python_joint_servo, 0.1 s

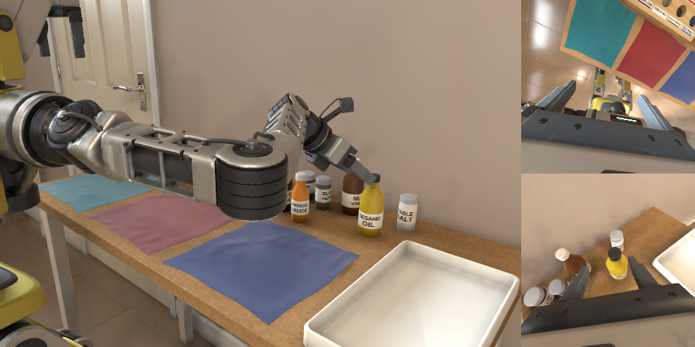R joints 132 96 -128 115 -136 71 65, 447 -535 140, 60 -48 -64, -62 -78 0, 70. L joints 132 31 -72 102 139 -115 89, 260 103 375, 0 0 -100, 0 -100 0, 110. Torso joints 332. Base. Camera -367 -769 426, 82 47 -33, 50 -87 0
right.servo_j([2.301, 1.669, -2.226, 2.015, -2.373, 1.243, 1.137])
right.gripper.move(0.070)
left.servo_j([2.306, 0.534, -1.254, 1.781, 2.420, -2.005, 1.558])
left.gripper.move(0.110)
torso.move(0.332)
base.move(0.000, 0.000, 0.000)

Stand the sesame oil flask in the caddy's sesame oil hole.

right.servo_j([2.270, 1.632, -2.254, 1.952, -2.382, 1.175, 1.162])
